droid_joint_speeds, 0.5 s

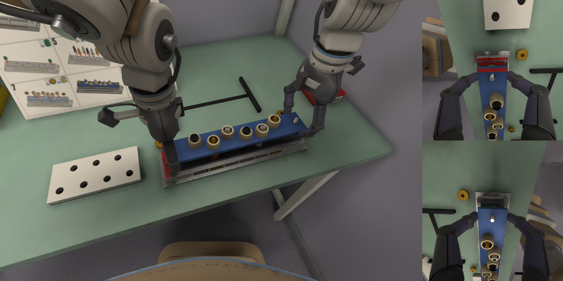R joints 127 20 -117 103 -69 28 -26, 395 -190 936, 0 0 -100, -96 -29 0, 48, tips 0 -33 146, 0 32 147. L joints 131 4 -110 112 -59 29 36, 316 80 934, 0 0 -100, 96 29 0, 48, tips 0 33 146, 0 -32 146. Torso joints 423. Base. Head 0 55. Camera 102 -1 1280, 57 0 -82, 0 -100 0

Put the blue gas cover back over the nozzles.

[-0.04, 0.00, -0.01, 0.00, 0.02, -0.05, 0.01, 0.73, 0.000, -0.019, 0.004, 0.000, 0.031, 0.008, -0.04, -0.01, -0.02, 0.01, 0.01, -0.05, 0.01, 0.73, 0.000, 0.025, 0.006, 0.000, -0.036, 0.012, 0.000, 0.000, 0.000, 0.000, 0.00, 0.00]
